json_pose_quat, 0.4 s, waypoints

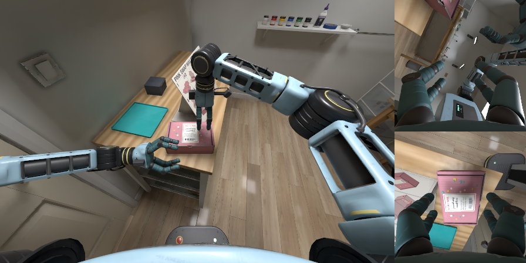R 520 -23 177, 3 1 -100, -100 -2 -3, 92, tips 19 -54 131, 19 54 131, -19 55 131, -19 -54 131. L 360 76 151, 6 -100 -3, 47 0 88, 58, tips 19 37 131, 19 -37 131, -19 -37 131, -19 36 131. Base. Head 0 50. Camera 131 1 548, 64 0 -77, 0 -100 0
{"right": {"position": [0.520, -0.023, 0.177], "rotation": [0.014, -0.713, 0.701, -0.010], "gripper": 0.092, "thumb": [0.019, -0.054, 0.131], "index": [0.019, 0.054, 0.131], "middle": [-0.019, 0.055, 0.131], "ring": [-0.019, -0.054, 0.131]}, "left": {"position": [0.360, 0.076, 0.151], "rotation": [0.680, 0.692, 0.193, -0.150], "gripper": 0.058, "thumb": [0.019, 0.037, 0.131], "index": [0.019, -0.037, 0.131], "middle": [-0.019, -0.037, 0.131], "ring": [-0.019, 0.036, 0.131]}, "base": [0.000, 0.000, 0.000], "head": [-0.001, 0.871]}

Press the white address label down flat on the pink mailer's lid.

{"right": {"position": [0.523, -0.037, 0.195], "rotation": [0.011, -0.713, 0.701, -0.010], "gripper": 0.093, "index": [0.019, 0.055, 0.131], "middle": [-0.019, 0.054, 0.132], "ring": [-0.019, -0.053, 0.131]}, "left": {"position": [0.354, 0.082, 0.158], "rotation": [0.680, 0.691, 0.191, -0.151], "thumb": [0.019, 0.038, 0.131], "ring": [-0.019, 0.037, 0.131]}}
